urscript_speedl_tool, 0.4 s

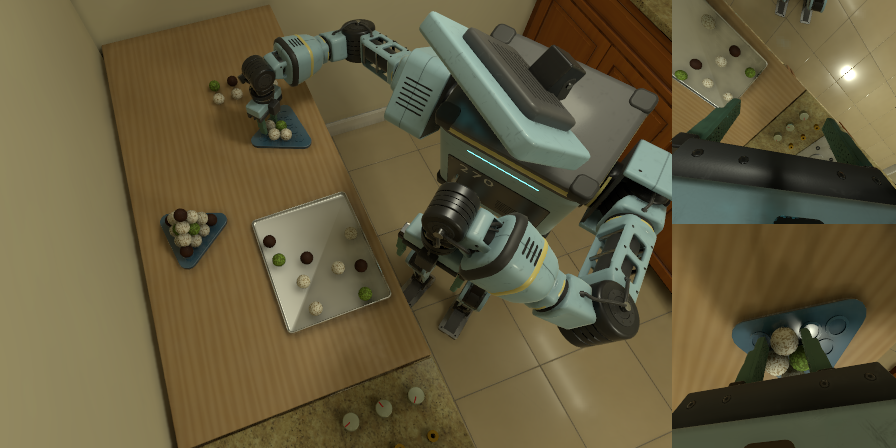R -211 1114 945, 0 100 1, 51 -1 86, 44. L 171 825 351, 0 100 0, 79 0 -61, 110. Base. Camera 1151, 0 88 47, 100 1 0

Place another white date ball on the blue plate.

speedl(in_tool([-0.049, -0.037, -0.084, 0.00, 0.00, -0.02]), a=5) # right
rq_move(153) # right
speedl(in_tool([0.000, 0.000, 0.000, 0.00, 0.00, 0.00]), a=5) # left
rq_move(0) # left
set_base([0.000, 0.000, 0.000])
